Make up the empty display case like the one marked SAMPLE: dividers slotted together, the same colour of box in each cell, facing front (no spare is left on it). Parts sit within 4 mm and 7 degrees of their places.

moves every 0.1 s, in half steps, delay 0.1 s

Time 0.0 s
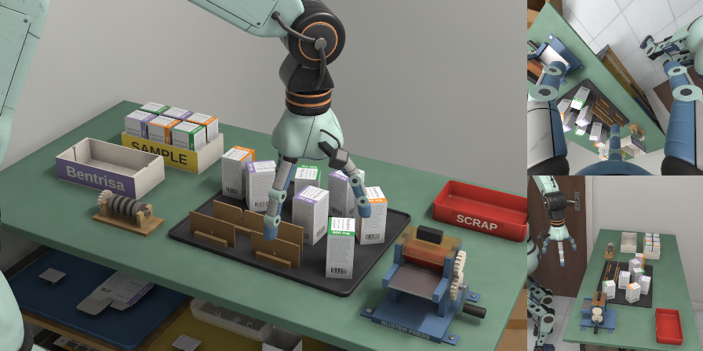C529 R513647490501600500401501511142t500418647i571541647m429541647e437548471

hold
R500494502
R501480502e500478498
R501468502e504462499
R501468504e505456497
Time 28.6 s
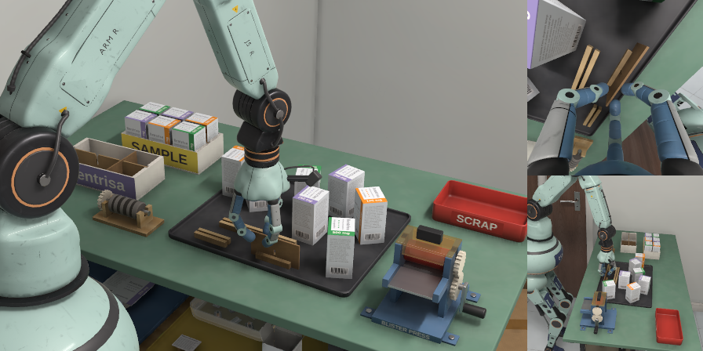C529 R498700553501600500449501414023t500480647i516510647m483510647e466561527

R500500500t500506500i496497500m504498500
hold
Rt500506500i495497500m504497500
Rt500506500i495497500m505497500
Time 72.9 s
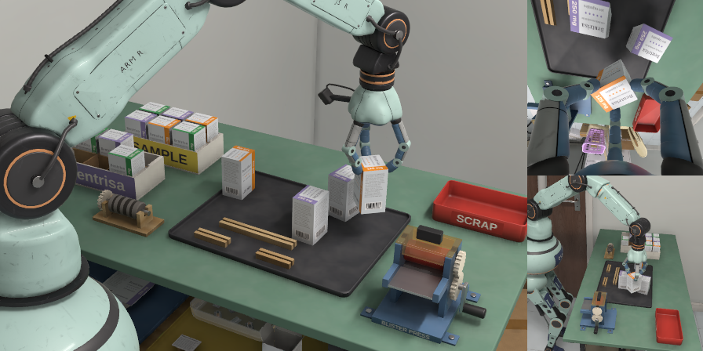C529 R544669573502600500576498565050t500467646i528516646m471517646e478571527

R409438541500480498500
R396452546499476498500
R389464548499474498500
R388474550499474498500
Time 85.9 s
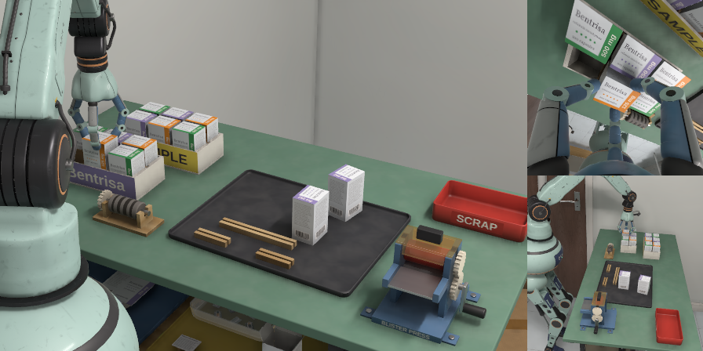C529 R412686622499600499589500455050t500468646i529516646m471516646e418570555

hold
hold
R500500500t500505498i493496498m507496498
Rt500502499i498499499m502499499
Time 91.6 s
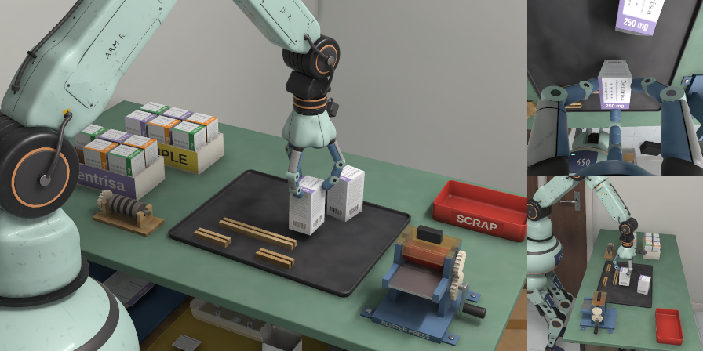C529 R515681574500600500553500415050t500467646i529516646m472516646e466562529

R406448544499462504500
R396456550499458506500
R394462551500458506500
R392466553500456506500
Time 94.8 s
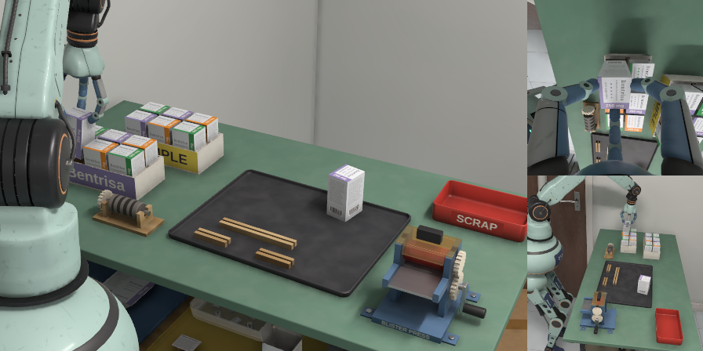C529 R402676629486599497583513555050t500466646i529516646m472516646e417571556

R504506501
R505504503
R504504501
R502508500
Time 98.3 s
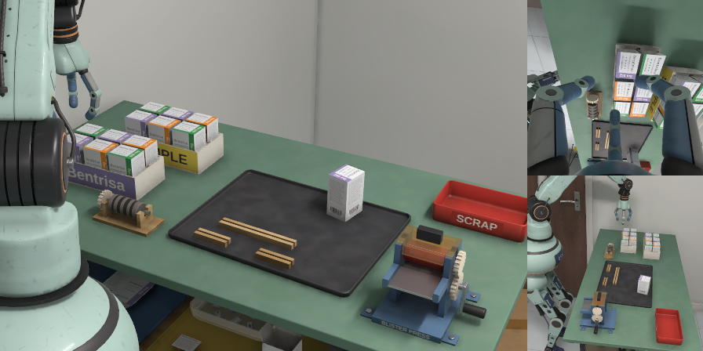C529 R402666616500600501577500564067t500459647i536520647m464520646e415555541

R511482422498478500500
R509492449496486499500
R504498476496492499500
hold
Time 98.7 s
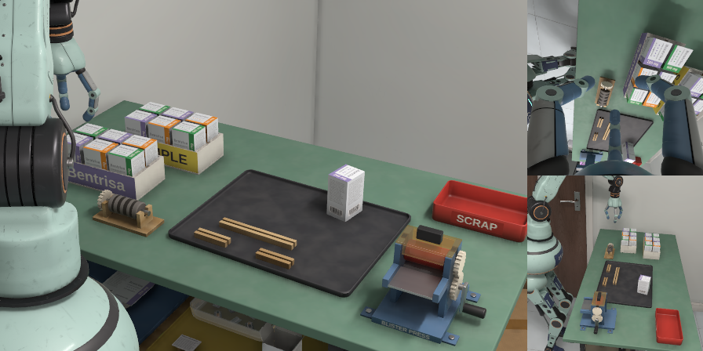C529 R404663601500600500567500574067t500459647i536520647m464520646e416549532

R500500500
hold
hold
hold
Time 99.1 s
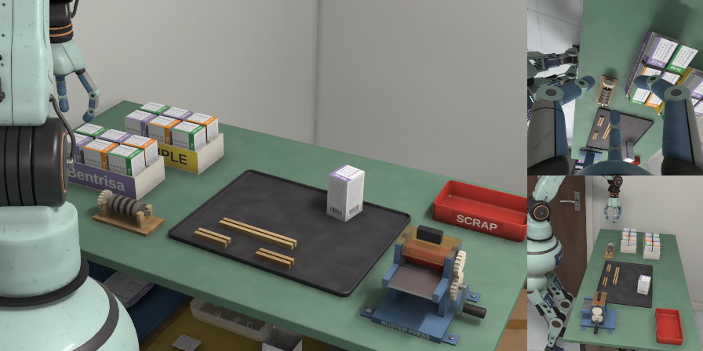C529 R404663601500600500566500575067t500459647i536520647m464520646e416549533

hold
hold
hold
hold
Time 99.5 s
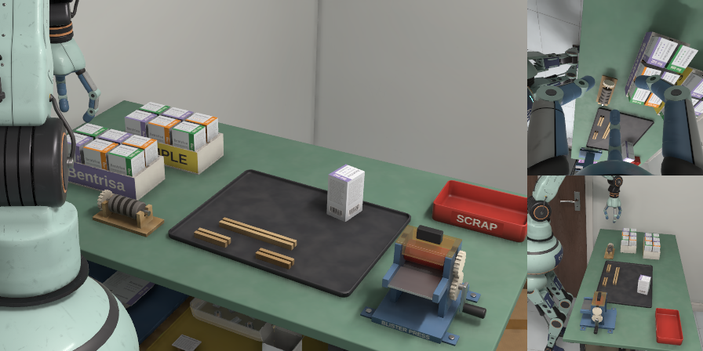C529 R404663601500600500567500575067t500459647i536520647m464520646e416549533

hold
hold
hold
hold
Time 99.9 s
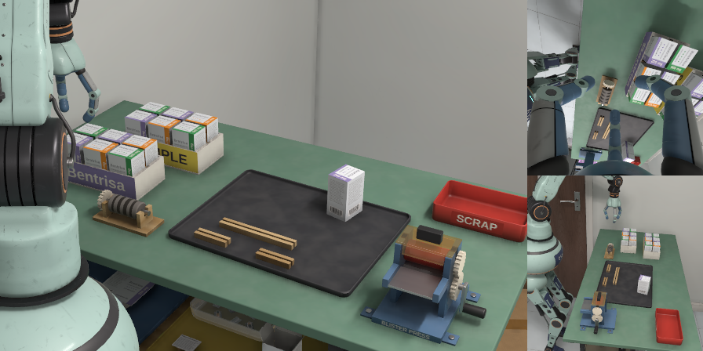C529 R404663601500600500567500575067t500459647i536520647m464520646e416549533

done
